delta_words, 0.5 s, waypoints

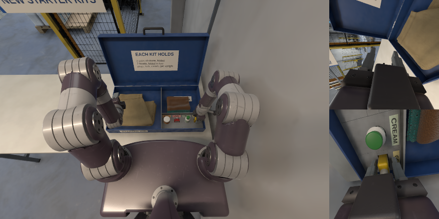R 238 888 388, 0 100 -1, -1 1 100, 44. L -280 668 426, -21 49 85, 12 87 -47, 49. Base. Head 0 62. Camera 1745, 0 88 47, 100 0 0

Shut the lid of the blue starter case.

R right 1 up 38 tipaway 0 L right 34 up 51 away 30 tipaway 5 cw 4 tipright 2 close 1 B500500500
